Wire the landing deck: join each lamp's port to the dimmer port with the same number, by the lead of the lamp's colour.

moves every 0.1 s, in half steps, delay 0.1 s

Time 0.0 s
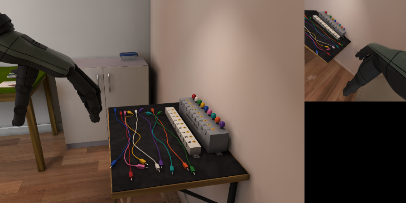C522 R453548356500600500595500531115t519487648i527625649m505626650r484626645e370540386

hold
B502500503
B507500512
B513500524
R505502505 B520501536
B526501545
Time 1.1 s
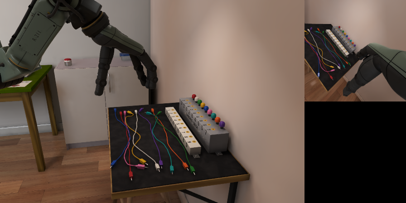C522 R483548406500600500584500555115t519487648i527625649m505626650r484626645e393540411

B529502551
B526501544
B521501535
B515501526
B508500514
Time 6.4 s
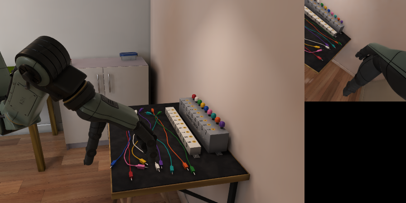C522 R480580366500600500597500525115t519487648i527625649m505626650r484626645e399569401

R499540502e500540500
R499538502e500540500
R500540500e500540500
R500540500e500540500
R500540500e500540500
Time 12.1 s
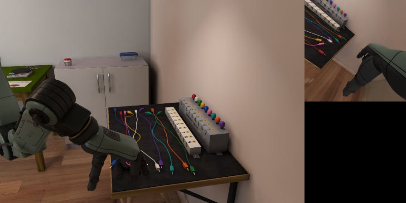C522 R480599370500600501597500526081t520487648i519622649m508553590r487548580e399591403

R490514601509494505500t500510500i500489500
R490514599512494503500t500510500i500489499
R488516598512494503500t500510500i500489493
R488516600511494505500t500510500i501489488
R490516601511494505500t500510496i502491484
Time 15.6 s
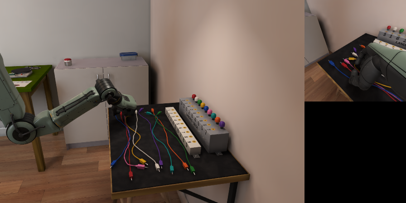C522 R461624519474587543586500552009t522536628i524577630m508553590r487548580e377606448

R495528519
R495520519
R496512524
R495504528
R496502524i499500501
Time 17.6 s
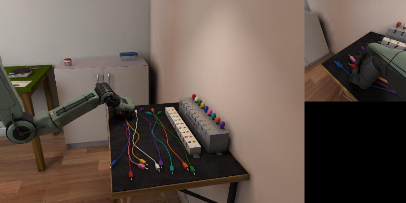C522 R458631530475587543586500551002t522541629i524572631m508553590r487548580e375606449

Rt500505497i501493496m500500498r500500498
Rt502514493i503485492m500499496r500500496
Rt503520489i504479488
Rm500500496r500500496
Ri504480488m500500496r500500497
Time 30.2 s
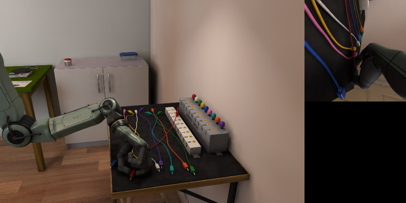C522 R483630409486567427598496479004t522539628i524573631m508552589r487548579e377606443

Rt500502500i500495500
Rt500503500i501495500
Rt500502499i501497498
Rt501510495i502490494m500500497r500500497
Rt502517490i503483489m500500496r500500496
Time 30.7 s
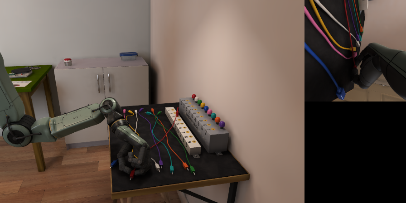C522 R483630409487567427598496479000t522541629i525569631m508552589r487548579e377606443

Rt503519489i504481488
Rt503520490i504480488m500500496r500500497
Rm500500496r500500497
Rt504520489m500500496r500500497
Rm500500496r500501497
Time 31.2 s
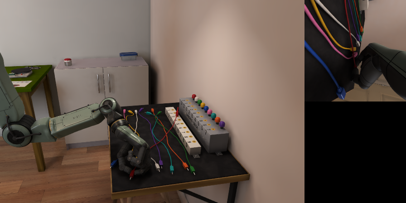C522 R483630409487567427598496479000t521543628i524568631m508552583r487548574e377606443

Rm500500496r500501497
R499500498
R500478500502502499500m500501497r500501497
R505454505507504496500t504518490i504481488
R518446532515506490500t503514493i503485491m500501498r500501497
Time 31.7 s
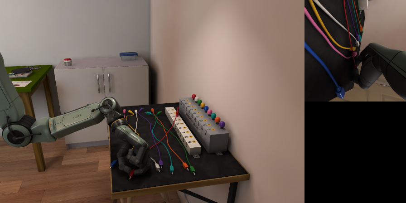C522 R483628409486568428597496478000t521543628i524568631m508553577r487550570e378606443

R531450562521508485500t503510495i502489493m500501498r500501498
R541450579523512483500t502509496i501490494r500502499
R546452585527512484500
R545454587527512483500t502511495i502489494
R544454584527512483500t503513493i503487492m500500501
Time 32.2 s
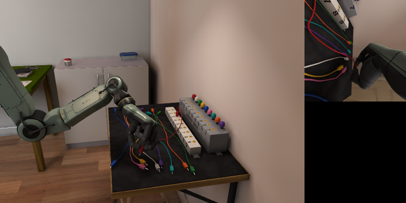C522 R492614427491582444594488468000t522542628i525568631m508554575r487552567e390602448

R544454584527512483500t503516492i503485490
R544454584527512483500t502515493i501485491
R543458586527512483500i499485491
R541460586528512481500t503517491i501483489
R539466587528512481500t504519489i503481487
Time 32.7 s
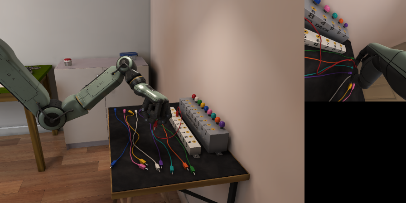C522 R505602452501594467587483453000t522542628i525568631m508554576r487552567e405594457

R536470590526510482500t505521488
R536474590526510482500i503480486
R533476592528512481500
R531480593528512481500
R531486593526510482500
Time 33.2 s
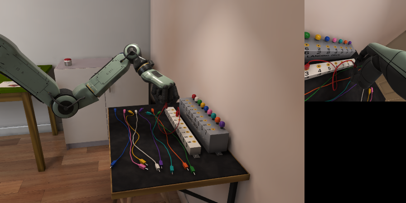C522 R516594478516598491577482439000t522542628i525567631m508554576r487552567e413587467

R528490595526510482500
R528492597528512481500
R525496598528512481500
R525498598527510483500
R525498598526510482500
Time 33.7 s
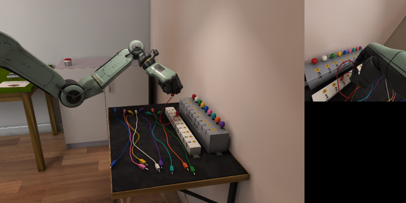C522 R525591509535593515566487426000t522542628i525567631m508554576r487552567e417579479

R527498594526510482500
R536502576525510484500
R548506554521510485500
R561510529518508488500
R564516507515504490500
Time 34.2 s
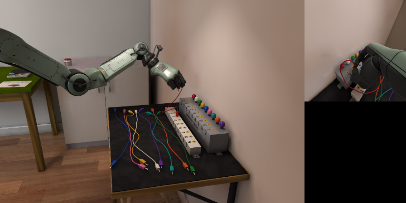C522 R535591530549582528557494418000t522542628i525567631m508554576r487552567e420571487

R547528496508502492500
R524538494
R510544494502500499500
R503544497t505519490i503482488
R501530498500500500500t505517491i503484489
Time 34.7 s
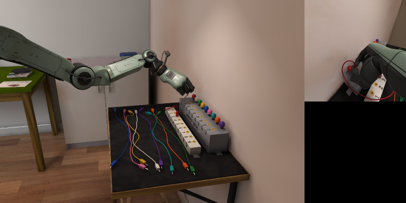C522 R546601531554577533555498416000t522542628i525567631m508554576r487552567e424566487

Rt504513494i502487492m500500499r499500499
Rt504509496i502491495
R498498499
Rr500500501
hold
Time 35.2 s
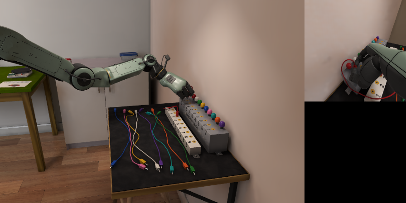C522 R546603531554577533555498416000t524542629i525567631m508554575r486552566e424566487

hold
R501502498499500504500
R499504498497500505500
R499508498
R501514498
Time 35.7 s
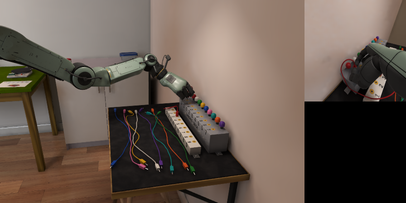C522 R545604530552579532555498416000t525542629i526567631m508554575r486552567e425566487

R501514498
R500510500
Rt501511495i501490494m500500501
Rt501513494i502488493
R500504500t501515493i502486492
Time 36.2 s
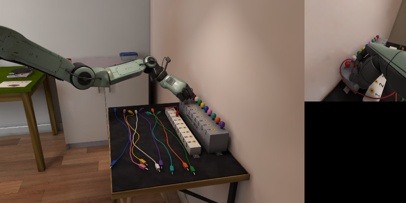C522 R545606530552579532555498416000t525542629i525567631m508554575r486552567e425566487

Rt501517491i502484490
Rt502519490i500483488
Rt503521489i501481487
R501508498
R500514500
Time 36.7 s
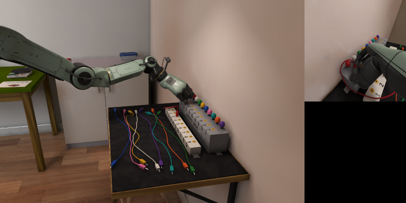C522 R546606530552579532555498416000t524542629i525567631m508554576r486552567e425566487

R500518500t503521488i504481487
R500524500
R500526500
R500528500
R500532500
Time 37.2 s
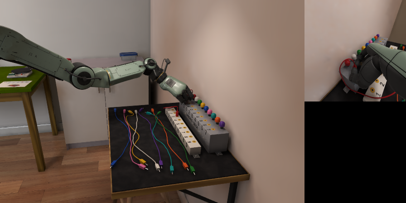C522 R545608530553578532555497416000t525542628i525567630m508554576r486552567e425565487

R500534500t500521488
R500534500
hold
hold
R500516500t500511495i502490495
R500502500t500500501i500499500
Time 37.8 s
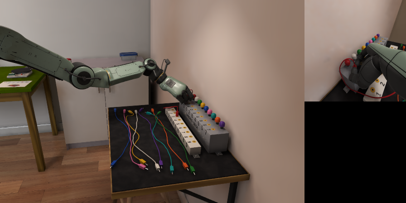C522 R545609530553578532555497416000t526542628i525567630m508554576r486552567e425565487

R500500500t500499500i500501500
Rt500499500
R500500500t500499500i500501500
R498498499t500499500i500501500
R489494493t500494501i499505499m500500501r500500501
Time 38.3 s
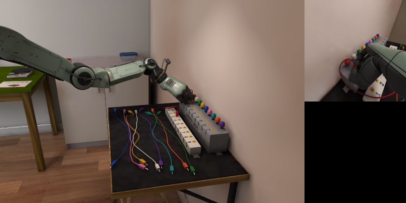C522 R545609530552579532555498416003t526539628i525569630m508554576r486552567e425566487

R477486486t498493502i498508500m500499506r500498505
R470468482t497496500m500499507r501497508
R470452482t497500499i499503501m500500507r501497508
R471450484498496499500t498502499m500500507r500499506
R470458488494490498500t499502500m500499506r500499504
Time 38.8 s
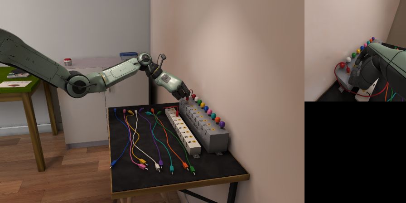C522 R538600526552579532555497417011t523534629i523577630m508553584r487549576e420573484

R471476494491482495500m500499505r500500503
R471494499488474493500
R472506503484470490500r500500501
R472512503484468490500
R472512505484468490500
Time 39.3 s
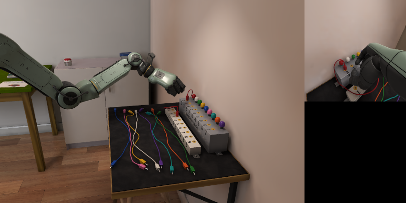C522 R530597525550580534571485432009t522536629i523577631m508552589r487549580e411583478

R474512503484468490500
R474512503484468490500
R472512503484468490500
R472512505484468490500
R472510503486468490500
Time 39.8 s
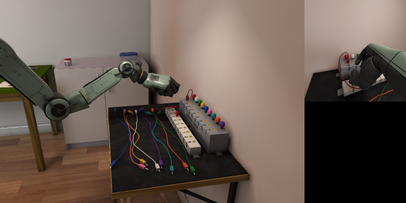C522 R522600526547581536586468460009t522536629i523577631m508552590r487548580e401593470

R472510503486468490500
R474512503484468490500
R474512505484468490500
R472512505484468490500
R472512503484468490500
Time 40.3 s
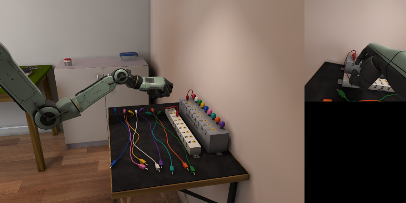C522 R514603528544582537589455494009t522536629i523577631m508552590r487548580e394598463

R474510503484466490500
R472512503484466491500
R472510505484468491500
R472512505484468491500
R474512503484466490500
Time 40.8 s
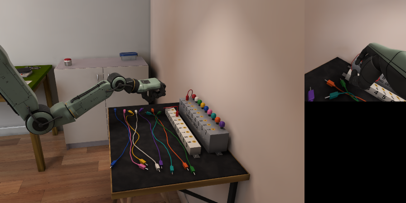C522 R506606529540584537581449529009t522536629i523577631m508552590r487548580e389601457

R474510505484466490500
R474510505484468491500
R474510505484468491500
R472512505484466491500
R472512503484468491500
